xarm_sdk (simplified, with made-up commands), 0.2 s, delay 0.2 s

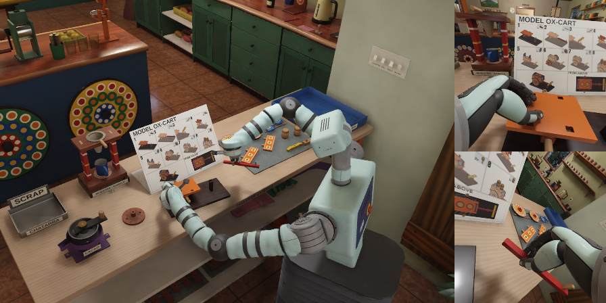R 558 -154 950, 3 -8 -100, 23 -97 9, 7, tips 13 30 104, 17 50 105, 3 51 105. L 707 90 905, -6 -74 -67, -100 8 0, 20, tips 13 -23 105, 18 -55 105, 4 -55 105. Base. Camera -69 1143 2088, 36 -71 -60, -88 -48 4
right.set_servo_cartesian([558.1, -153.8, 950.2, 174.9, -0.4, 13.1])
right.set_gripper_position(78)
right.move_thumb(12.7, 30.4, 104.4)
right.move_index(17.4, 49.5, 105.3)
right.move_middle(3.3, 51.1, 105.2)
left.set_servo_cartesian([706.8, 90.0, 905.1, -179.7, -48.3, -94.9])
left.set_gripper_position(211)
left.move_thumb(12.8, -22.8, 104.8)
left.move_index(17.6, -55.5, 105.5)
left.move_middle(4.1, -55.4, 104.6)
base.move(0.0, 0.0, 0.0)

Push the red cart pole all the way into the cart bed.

right.set_servo_cartesian([589.8, -111.4, 947.6, 175.8, 1.0, 30.6])
right.set_gripper_position(0)
right.move_thumb(14.0, 38.4, 101.9)
right.move_index(17.1, 43.7, 103.7)
right.move_middle(3.5, 49.6, 104.8)
left.set_servo_cartesian([706.6, 89.8, 898.5, -180.3, -48.1, -94.5])
left.set_gripper_position(215)
left.move_thumb(12.9, -22.5, 104.9)
left.move_index(17.7, -55.9, 105.9)
left.move_middle(3.5, -55.3, 105.8)
base.move(0.0, -0.1, 0.0)
